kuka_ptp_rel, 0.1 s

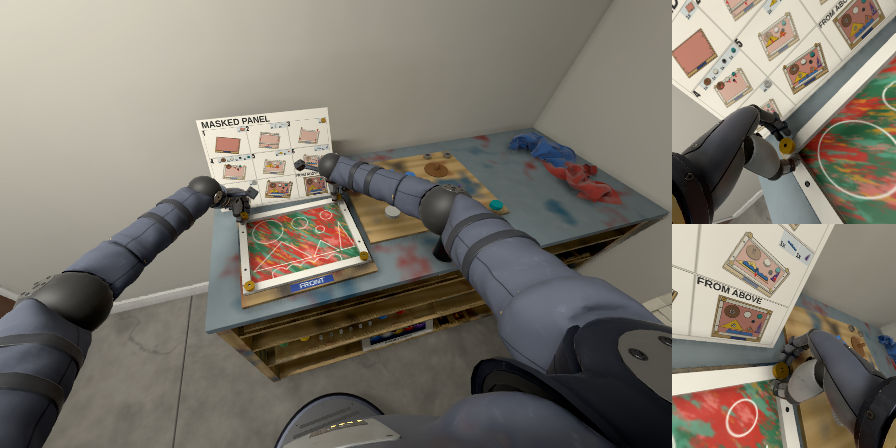R joints 68 18 -78 51 35 -68 76, 731 -213 919, 0 0 -100, 83 -56 0, 33, tips 15 22 124, 24 71 125, 6 71 125, -10 41 63, -22 40 56. L joints 66 16 -74 51 51 -48 26, 730 108 918, 0 0 -100, -97 24 0, 34, tips 15 -22 124, 24 -71 126, 6 -71 125, -10 -41 63, -22 -40 57. Torso joints 790. Base. Head -17 49. Camera 125 -23 1498, 63 -19 -75, -29 -96 0

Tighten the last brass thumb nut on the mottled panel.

R: PTP_REL {A1 -0.48, A2 2.47, A3 0.52, A4 1.80, A5 3.60, A6 5.31, A7 -10.03}
R: GRIP(33.4)
R: SET_ring({ring_x 0.0, ring_y -0.7, ring_z 1.4})
L: PTP_REL {A1 -0.04, A2 -1.94, A3 0.07, A4 -0.61, A5 -5.75, A6 -4.84, A7 11.34}
L: GRIP(33.5)
L: SET_ring({ring_x 0.0, ring_y 1.1, ring_z 1.4})
L: SET_little({little_x -0.2, little_y 0.2, little_z 1.3})
